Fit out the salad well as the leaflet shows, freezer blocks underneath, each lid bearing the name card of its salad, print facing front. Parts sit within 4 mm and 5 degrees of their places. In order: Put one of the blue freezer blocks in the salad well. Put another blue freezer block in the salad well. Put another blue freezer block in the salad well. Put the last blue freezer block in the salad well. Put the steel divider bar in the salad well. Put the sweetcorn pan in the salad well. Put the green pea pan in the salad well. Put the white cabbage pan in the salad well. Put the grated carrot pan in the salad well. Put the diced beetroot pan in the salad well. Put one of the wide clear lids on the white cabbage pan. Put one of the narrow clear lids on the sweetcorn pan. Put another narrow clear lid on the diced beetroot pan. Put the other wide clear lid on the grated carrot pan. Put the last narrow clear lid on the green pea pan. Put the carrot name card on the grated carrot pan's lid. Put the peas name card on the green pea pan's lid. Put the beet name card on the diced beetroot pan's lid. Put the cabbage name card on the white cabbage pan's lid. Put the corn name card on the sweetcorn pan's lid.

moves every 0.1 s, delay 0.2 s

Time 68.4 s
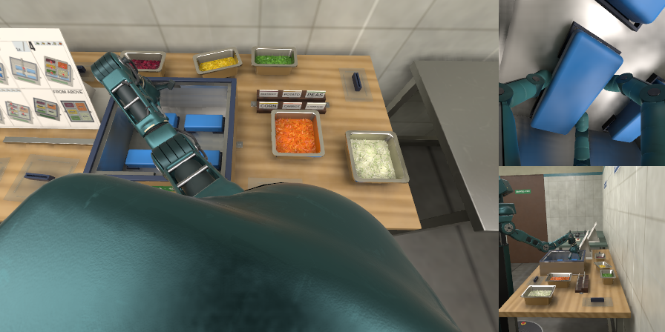C566 R420653360500598481498481402064t500451653i531518651m469518651e461606304

R500500499
hold
R500501500i490494497m510494497
Rt500514498i496497499m504498499
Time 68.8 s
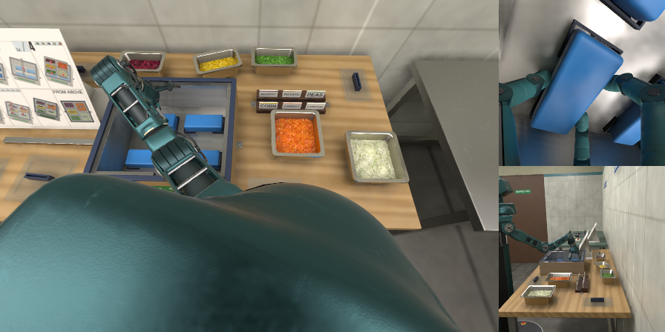C566 R419653359500598482498482402064t500451653i531518651m469518651e460608303

Rt500503500i506504501m493504501
Rt500496500i514508501m486508501
Rt500496500i515509501m485509501
Rt500495500i513508500m487507500
Ri505503500m495503500
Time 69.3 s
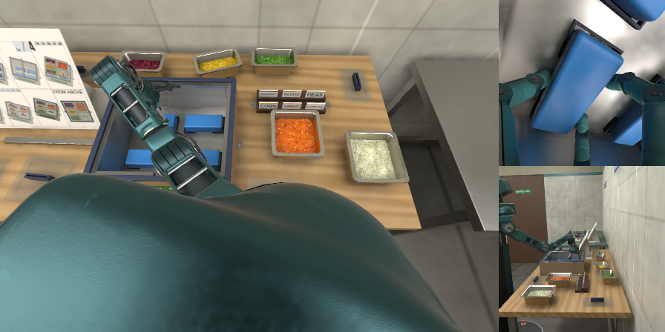C566 R419653359500598482498482402072t500450653i536521652m464521652e460608303

Rt500497500i501500500
R500499500t500497500m501499500
R500490500
R500479500t500499500
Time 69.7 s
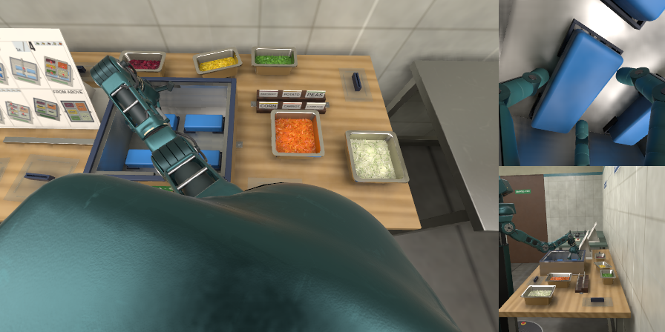C566 R419653359500598482498482402092t500447652i547527652m453527652e460608303

R500464500t500501500
R499453499t500502500
R493447497501497500500
R485448493502494500500
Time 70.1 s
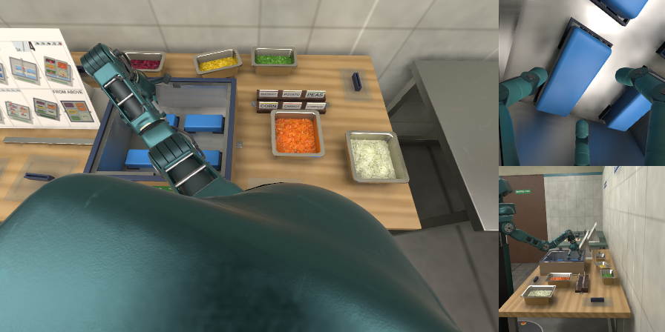C566 R419643359500598482498482402092t500445653i547527652m454527652e459605304

R474453488503490500500
R465460483505487500500
R458470478506485500500
R455479475506484501500
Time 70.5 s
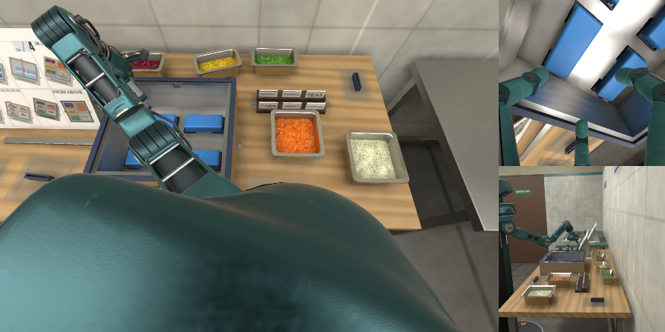C566 R412623356501599486508486401091t500446653i547527652m454527652e453597305

R456486474506484502500
R461492476505485502500
R471496480504489502500
R481498486502493501500
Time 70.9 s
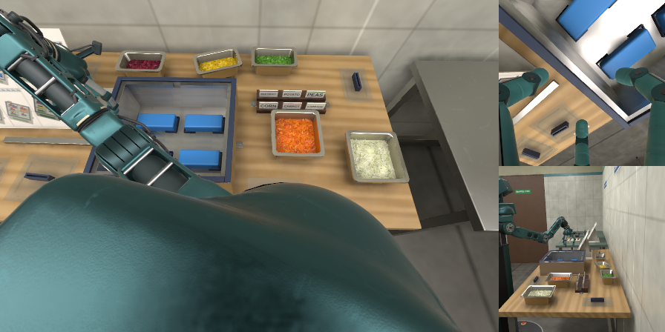C566 R394615346502600495530495405091t500446653i547527652m454527652e444591299

R491499493501496501500
hold
R500500500
hold
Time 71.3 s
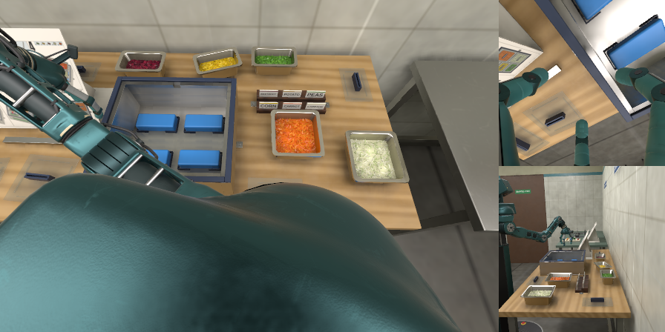C566 R387614342501600498539498408091t500446653i547527652m454527652e440590294

B500500499
B502500490
B506500474
R501500502 B510500455
R503500503 B513499440
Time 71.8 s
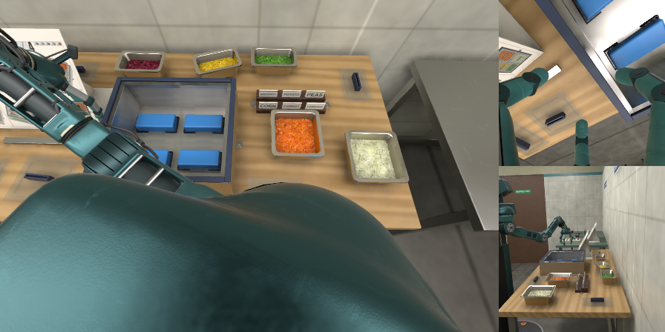C566 R387614342501600498539498408091t500446653i547527652m454527652e440590294

R503500503 B515499432
B516499431
B515499438
R500499499 B512499449
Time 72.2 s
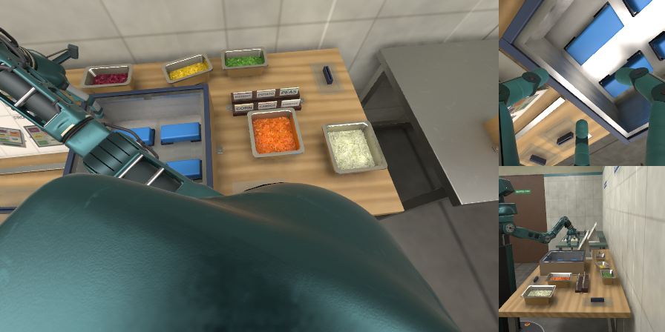C566 R388614342501600498539498408091t500446653i547527652m454527652e440590294

B508500466
R499499498 B503500484
B496500491
R497500497 B487500485
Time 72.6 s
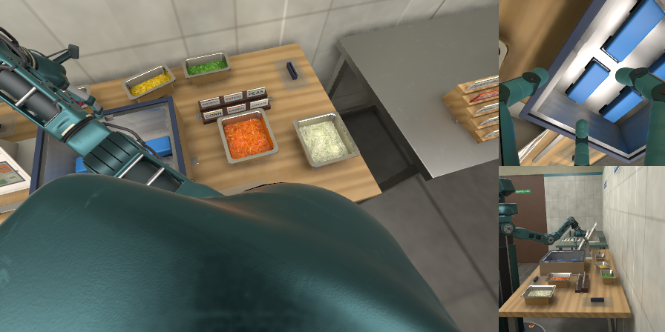C566 R387614342501600498539498408091t500446653i547527652m454527652e440590294

R499500498 B477500471
B467501459
R501499499 B459502447
B451503437
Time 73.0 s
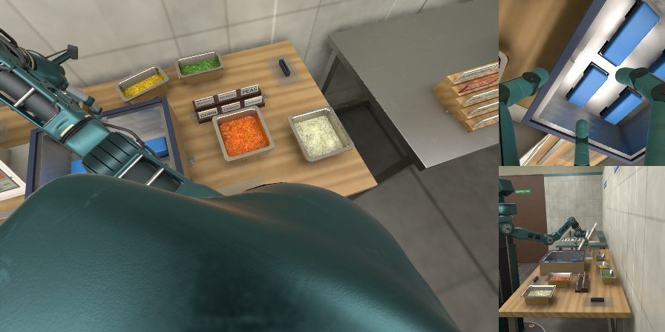C566 R387614341501600498539498408091t500446653i547527652m454527652e440590293

R500500500 B445503430
B441504425
B438504420
R500500500500501500500 B436505418
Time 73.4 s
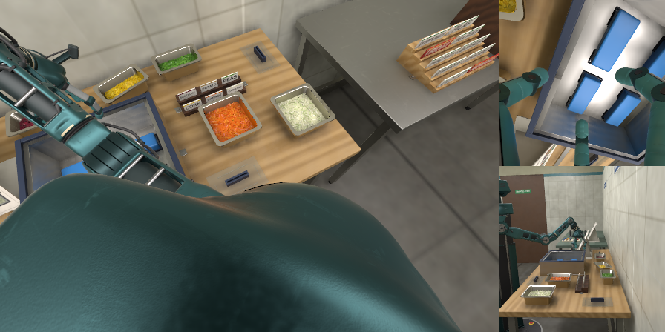C566 R387614342501600498539498408091t500446653i547527652m454527652e440590294

B436505418
B438505420
B441504425
B446504431
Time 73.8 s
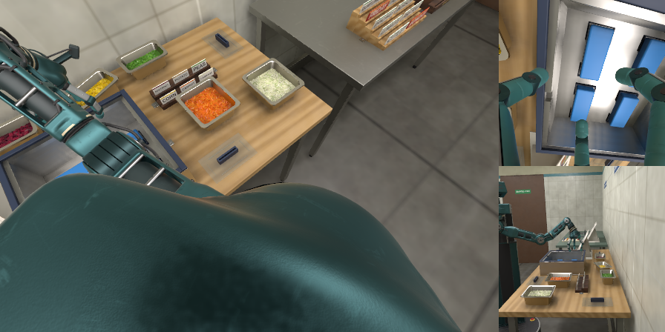C566 R388614342501600498538498408091t500446653i547527652m454527652e440590295

B453503439
B459502448
R500500501 B468502460
B477501471
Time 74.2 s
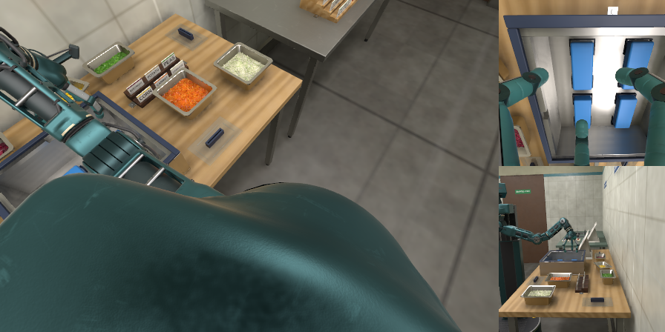C566 R388614342501600498538498408091t500446653i547527652m454527652e440590295

R499500500 B487501484
R499501500500499500500 B493501498
B490501512
B479500528
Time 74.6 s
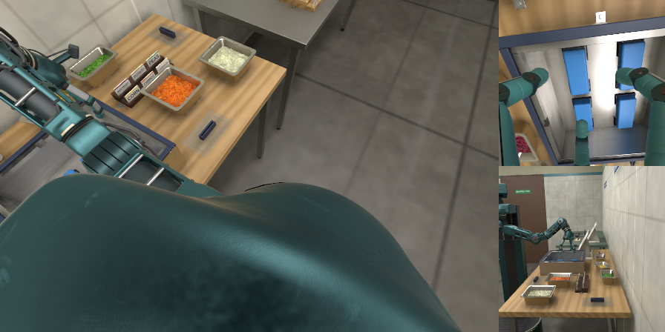C566 R387614342501600498538498408091t500446653i547527652m454527652e440590295

B465499545
R496499494 B454498560
R496499494 B446497570
B441496577
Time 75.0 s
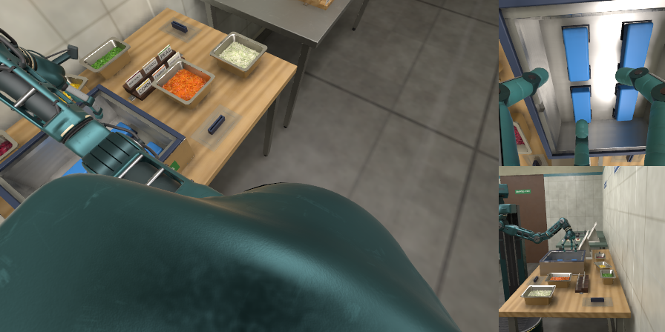C566 R387614341501600498539498408091t500446653i547527652m454527652e439590292

B439496580
R501499500 B440496578
B445496572
B452497563
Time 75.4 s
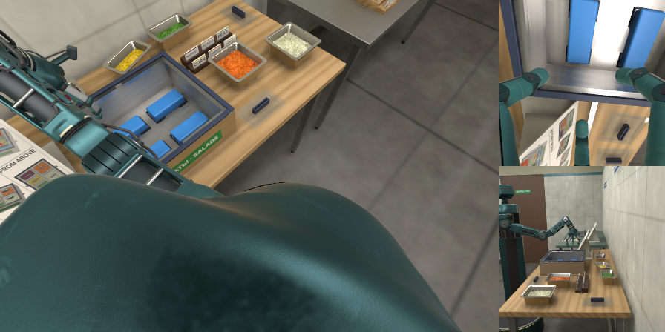C566 R387614341501600498539498408091t500446653i547527652m454527652e440590293

R502499501 B461498550
R504499503 B472498535
B486499519
R503501503
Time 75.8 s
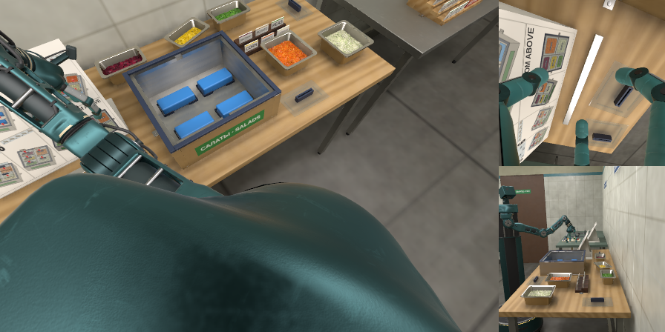C566 R387614342501600499539498408091t500446653i547527652m454527652e440590295

R503501505
hold
hold
R499499497
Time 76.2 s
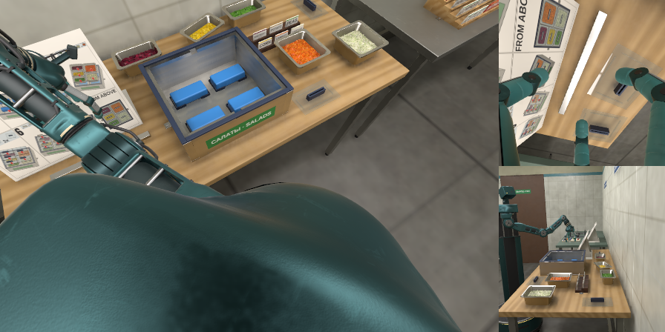C566 R387614342501600498539498408091t500446653i547527652m454527652e440590294

hold
hold
hold
hold
